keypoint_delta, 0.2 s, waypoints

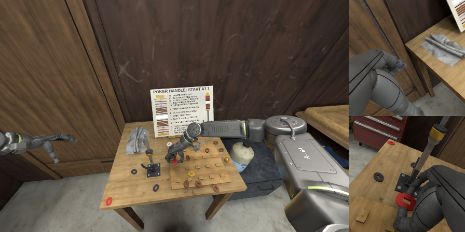R 1 541 305, -2 93 -35, -100 -2 3, 12, tips 15 22 91, 15 56 92, 6 38 53, -8 34 48, -18 34 44. L -457 420 295, 34 94 -2, -5 0 -100, 81, tips 13 10 103, 18 -89 104, 3 -90 105, -11 -90 102, -24 -88 86. Base. Camera 621, 0 62 78, 100 0 0

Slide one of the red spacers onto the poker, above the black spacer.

R500466500467499498493499506t499505499i500494498m500500500r499501499l500500500 L500500500 B500500500
